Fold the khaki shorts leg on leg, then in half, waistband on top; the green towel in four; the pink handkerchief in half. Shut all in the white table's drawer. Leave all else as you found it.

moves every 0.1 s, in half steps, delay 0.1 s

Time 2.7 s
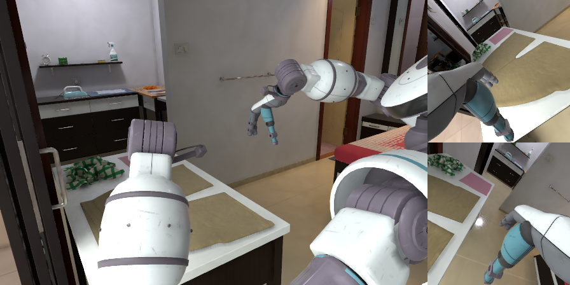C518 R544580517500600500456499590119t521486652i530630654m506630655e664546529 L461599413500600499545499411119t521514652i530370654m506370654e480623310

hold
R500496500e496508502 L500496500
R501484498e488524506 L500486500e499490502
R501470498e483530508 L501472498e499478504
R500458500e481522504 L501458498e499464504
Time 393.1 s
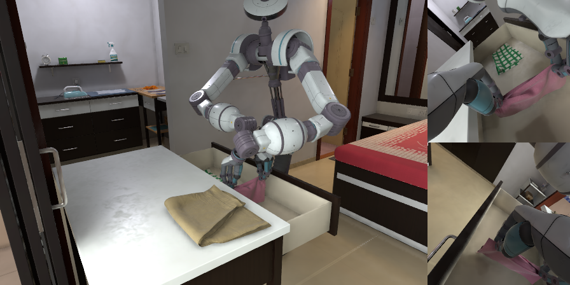C518 R552645570495600498551501414000t518553651i527567653m506567652e481578689 L517648548496600496551499414000t520445651i527433653m506433653e629580569

R498506503 L498504506
R496512509 L496512509
R492522519 L490522518
R487526525 L486526524
R483528532 L483528532
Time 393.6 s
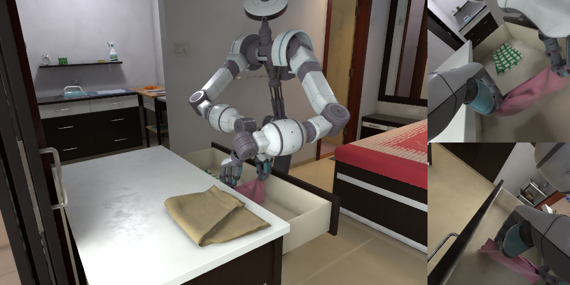C518 R551647572495600498551501414000t518553651i527567653m506567652e480579690 L516650550496600496551499414000t520445651i527433653m506433653e628581570

R480526532 L482526534
R479524534 L480524532
R480522532 L479522534
R479520534 L479518534
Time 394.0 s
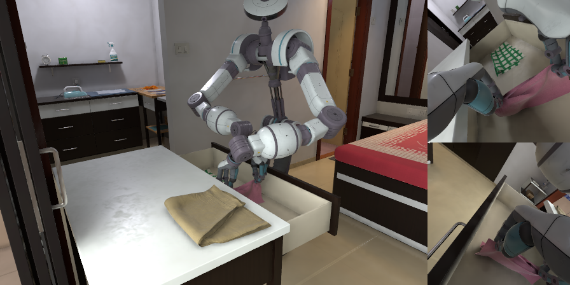C518 R547653578495600498551501414000t518553651i527567653m506567652e477582697 L512655556496600496551499414000t520445651i527433653m506433653e626585572

R478518536 L479516537
R477516537 L477514537
R479512537e479498534 L477514537
R481508528 L484508527
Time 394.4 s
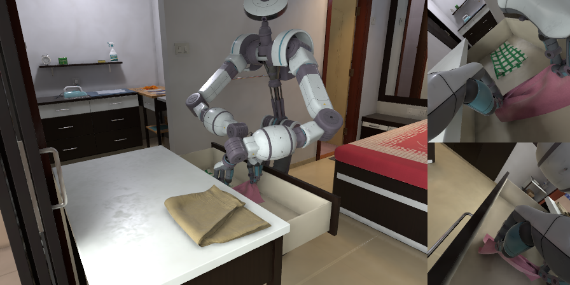C518 R543657585495600498551501414000t518553651i527567653m506567652e474584704 L508659563496600496551499414000t520445651i527433653m506433653e623588574

R488502518 L489504519
R496504509 L496502509
R501502503
hold
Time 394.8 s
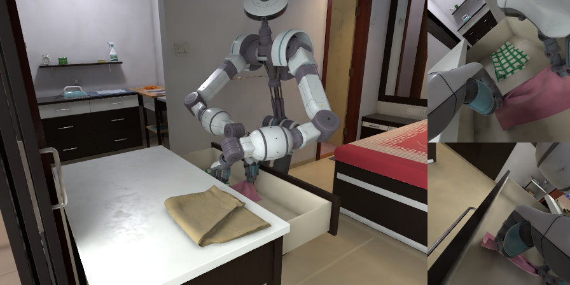C518 R540658590495600498551501414000t518553651i527567653m506567652e471583708 L505660568496600496551499414000t520445651i527433653m506433653e622590576

hold
hold
hold
R497504505 L497502505
R493508510 L493506510
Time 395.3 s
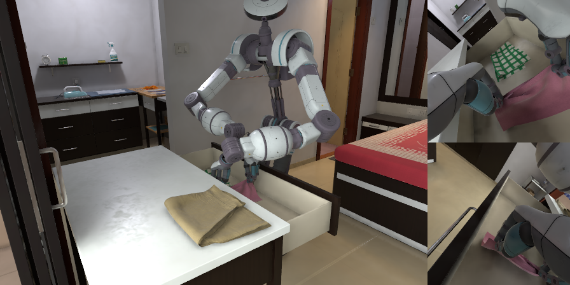C518 R540658590495600498551501414000t518553651i527567653m506567652e471583708 L505660568496600496551499414000t520445651i527433653m506433653e622590576

R489514519 L488514518
R486518524 L484520523
R482522529 L484522527
R482524526 L482522529
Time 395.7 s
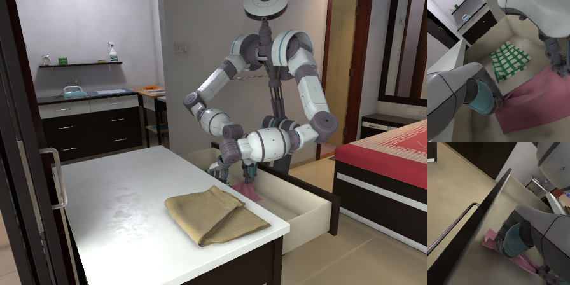C518 R538661594495600498551501414000t518553651i527567653m506567652e470584712 L502663571496600496551499414000t520445651i527433653m506433653e620591577

R482524526 L484524527
R483526525 L485526526
R486526524 L486526524
R487526523 L484526523
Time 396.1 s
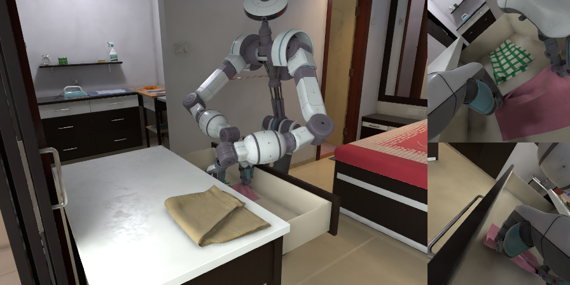C518 R534666599495600498551501414000t518553651i527567653m506567652e469585717 L499668577496600496551499414000t520445651i527433653m506433653e617594580

R487526523 L486526520
R489526519 L488526518
R490520515 L493520514
R493514510 L495514511
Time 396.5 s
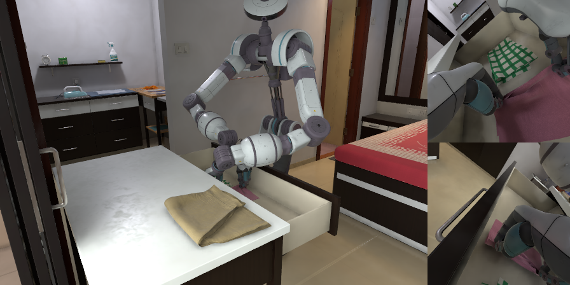C518 R532671603495600498551501414000t518553651i527567653m506567652e468587722 L496673581496600496551499414000t520445651i527433653m506433653e614597582

hold
hold
hold
R499500502t507528487 L499500502t505474488
Rt506520492i502486495m500496499 L498500503t504482493i502515494m500505498
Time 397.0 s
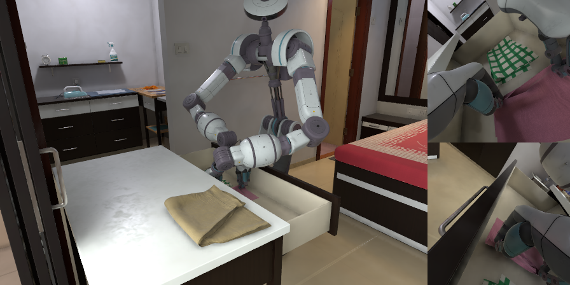C518 R531672604495600498551501414000t518553651i527567653m506567652e468587723 L496674582496600496551499414000t520445651i527433653m506433653e614598583

R497500505t504502499i502498499m500503501 L497500505t502499499i502503498m500498500
R498500506t503493502i502503501m500504502 L497500505t501508502i502497501m500496501
R498500506t502488502i501508501m500508502 L497500505t501514502i501493501m500492501
R499500504t503490502i501505501m500504501 L497500505t501511503i501496502m500495502
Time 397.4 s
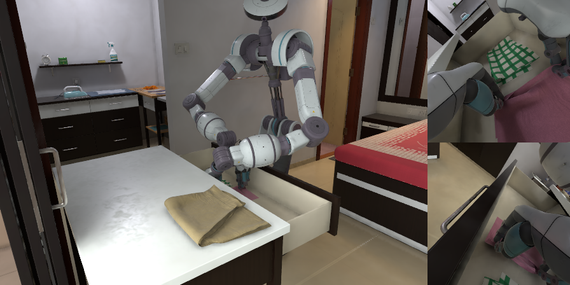C518 R530672605495600498551501414000t520550652i529569654m506570653e468587724 L495674583496600496551499414000t521449651i529432654m506431653e613598583

R497500505t501492501i500506501m500505501e494494501 L497500505t500508501i501494501m500495501
R495500504t500498500i500501500m500501500 L497500505t500502500i500498500m500499500
R495500504t500497500i500504500m500504500 L497500505t500504500i500495500m500496500
R497500505t499500500i500501500m500501500 L497500505501500498500t501500500i500499500m500499500
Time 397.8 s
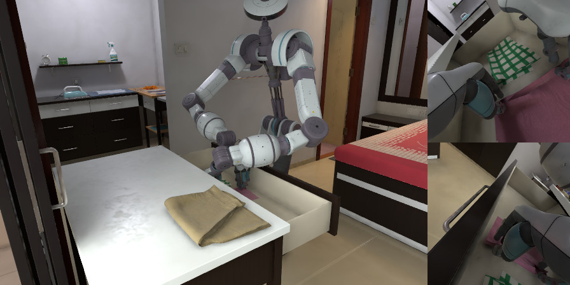C518 R530672606495600498551501414013t522541653i530574655m506575654e467587724 L494674584496600496551499414013t521459653i530426655m506426654e613599584

R495498507t500496500i500504500m500504500 L497498505t500503500i500496500m500496500
R495498507t500499500i500501500m500501500 L497496505t500501500i500499500m500499500
R497498505t500495500i500504500m500504500 L497498505t500505500i500495500m500496500
R498498503t500493500i500507500m500507500 Lt500507500i500493500m500493500
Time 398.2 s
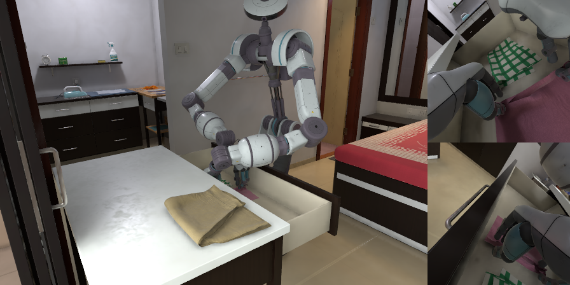C518 R529672607495600498551501414019t521538653i530577655m506578654e466586726 L494674585496600496551499414018t521461653i530423655m506422654e612599584

R499498502t500491500i500509500m500509500 L499500502t500510500i500491500m500491500
Ri500507500 L500498500t500507500i500493500m500493500
hold
hold
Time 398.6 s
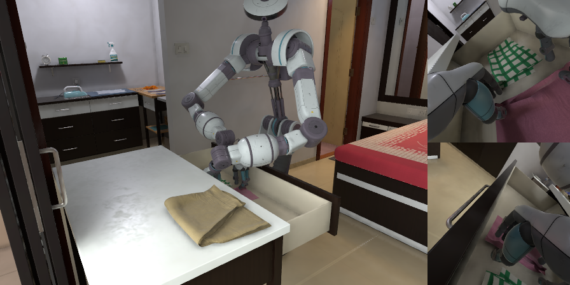C518 R529672607495600498551501414036t521530653i530586655m506587654e466586726 L494674585496600496551499414037t521470653i530414655m506414655e612599584

Rt500499500
R500496500 L500496500
R500488500 L500488500
R499478502 L500478500
R499470502 L501470503
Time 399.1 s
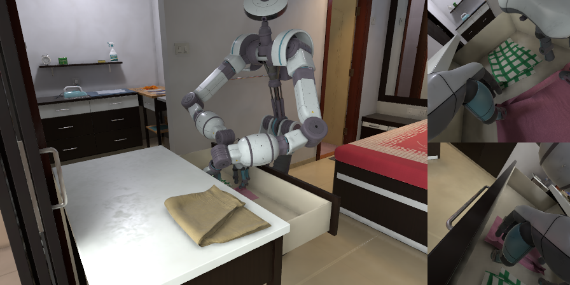C518 R529670607495600498551501414037t521529653i530587655m506587654e466586726 L494672585496600496551499414038t521471653i530413655m506413655e612599584

R499468502 L501468503
R502466501 L501466503
R499470502 L500468500
R499474502 L499472502
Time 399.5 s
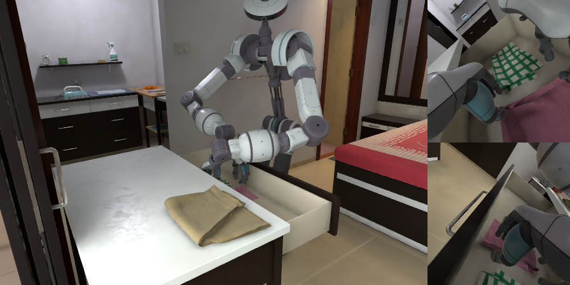C518 R529664608495600498551501414037t521529653i530587655m506587654e464584727 L494666586496600496551499414038t521471653i530413655m506413655e613597582

R497482501 L500482500
R500492500
hold
R500500500
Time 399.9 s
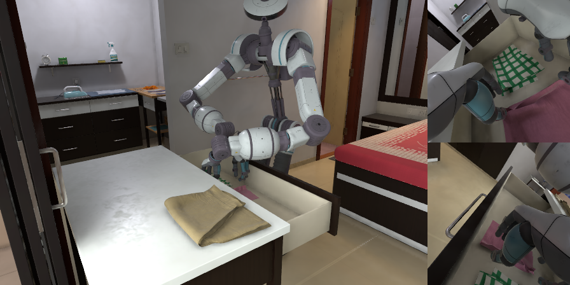C518 R529660608495600498551501414037t521529653i530587655m506587654e462582727 L494662586496600496551499414038t521471653i530413655m506413655e614596581

hold
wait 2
R503500495t500501500i500499500m500499500 L501500496t500499500i500501500m500501500
R505500489t500502500i500498500m500498500 L505500489499500502500t500497500i500503500m500502500
R510502478t500501500i500499500m499500500 L509502480t500498500i500502500m500501500
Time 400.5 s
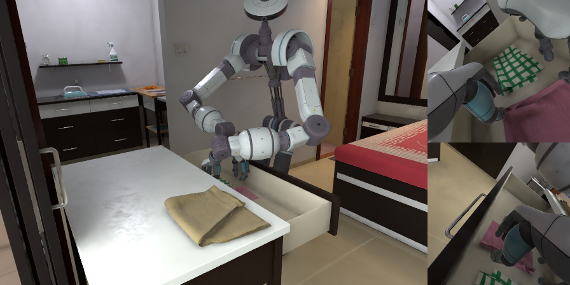C518 R529660607495600498551501414037t521529653i530587655m506587654e463582727 L494662585496600496551499414037t521470653i530413655m506413655e614596581

R514504473501500498500t501508498i500495499m500498499 L514504473499500502500t501492499i500505499m500502499
R517504468t500502500i500499500m500499500e511500464 L514504469498500503500t500499500i500502500m500501500
R513504470t500504500i500496500m500495500 L516506470t500497500i500505500m500505500e517488490
R511506474i500497501m500492501 L513510475498500503500t499498500i500504500m500508500
